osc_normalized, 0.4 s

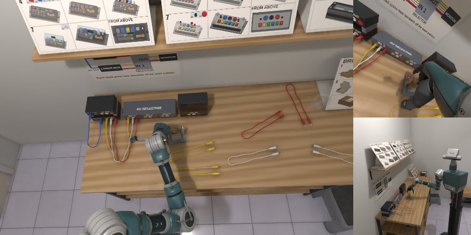R 258 -556 146, 4 5 -100, 56 -83 -2, 58, tips 15 -3 124, 15 96 125, 7 44 74, -10 41 66, -22 39 60. Base. Camera -158 -355 1276, 33 -27 -91, -77 -63 -10

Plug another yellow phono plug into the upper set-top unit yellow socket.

[-0.005, 0.000, 0.001, 0.001, -0.004, 0.000, -0.21, 0.000, 0.000, 0.000, 0.000, 0.000, 0.000, 0.000, 0.000, 0.000, 0.000, 0.000, 0.000, 0.000, 0.000, 0.000, -0.530, -0.521, 0.188]
